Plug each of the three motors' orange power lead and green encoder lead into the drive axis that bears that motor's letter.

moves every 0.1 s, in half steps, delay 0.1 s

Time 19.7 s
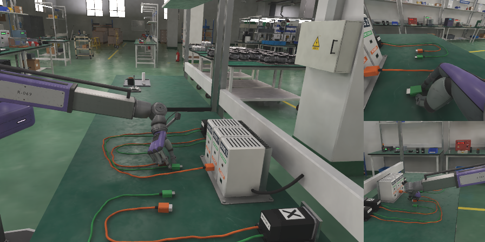C519 R495622476551582474455500411006t517529622i516564622m506537587r492531578l482532570e455578510

Rt498505500i500499500
Rt498506500
Rt498501500i500498500
Rt498505498m500499499r500500499
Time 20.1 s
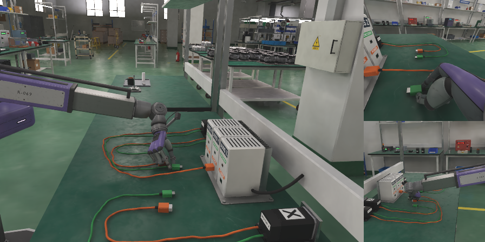C519 R495622476551582474455500411003t517533623i516565623m506537587r492531578l482532570e455578510

Rt499509496i501493499m500498496r500499496l501500497
Rt499512495i501491498l501499496
Rt499510496i501491498m500498496r500499496l502499496
Rt499512496i501490498m501498496r500499496l501499496
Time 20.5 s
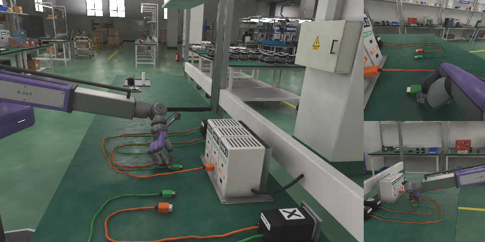C519 R495622476551582474455500411000t517535622i516564622m506535584r492531576l482532568e455578510

Rm501498496r500499496l501499496
Rm500499496r500499496l501499496
Rm500499496r500499496l501500496
Rm500499496r500499496l501500497
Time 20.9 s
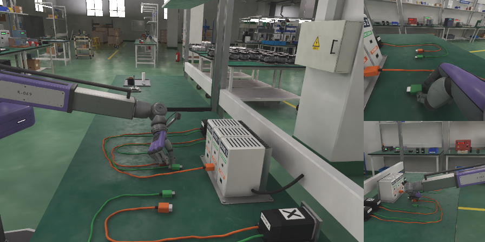C519 R495622476551582474455500411000t517535622i516563622m507532577r492529570l484530560e455578510

Rm500499496r500499496l500500497
R499498498m500499496r500499496
R499480498
R501456496m500500497r500500496l500501499
R510424486500498500500t500509498i501493499
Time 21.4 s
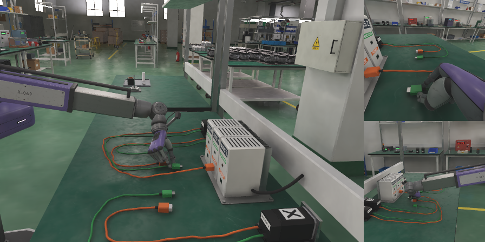C519 R495620476551582474455500411000t516535622i516563622m507532573r492528567l483530558e455577510

R525410473501492502500t500506498i501496499m500501500r500501498l501501502
R549416454503484503500m500501503r500501501l501500504
R565436440504476505500t500508498i501494499
R567458440502476508500t500509498i501493499
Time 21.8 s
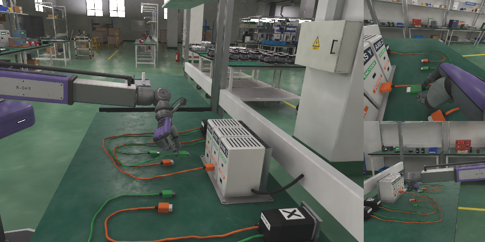C519 R504603468551584481464500407000t516535622i516563622m507533574r492529567l483531559e460561501

R562470450502480506500t500510497i501492498m500501500r499500498l500500501
R548480466501486504500t500511496i501491498m500500498r499500497l500500499
R536492483t500512496i501489498m500500497r500500496
R530498495t500511496i501490498m500499497l501500499
